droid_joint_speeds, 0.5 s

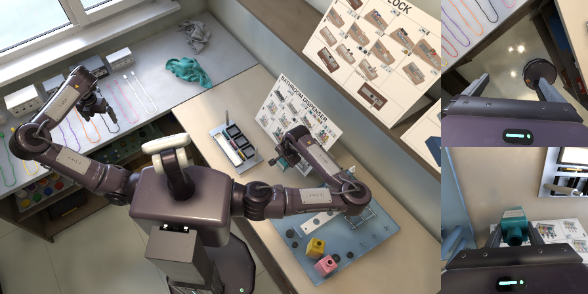R joints 72 85 -78 125 -75 -14 -7, 404 -341 928, 23 0 -97, 68 71 16, 51. L joints -2 136 1 104 -75 44 111, 399 442 1153, 0 0 -100, 0 -100 0, 110. Torso joints 740. Base. Camera -301 -217 2190, 50 12 -86, 13 -99 -6

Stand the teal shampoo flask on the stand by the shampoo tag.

[0.41, -0.91, -0.33, -0.58, -0.05, -0.11, 0.42, 0.63, 0.01, -0.01, 0.00, 0.01, 0.00, -0.01, 0.00, 0.00, 0.002, 0.000, 0.000, 0.000]
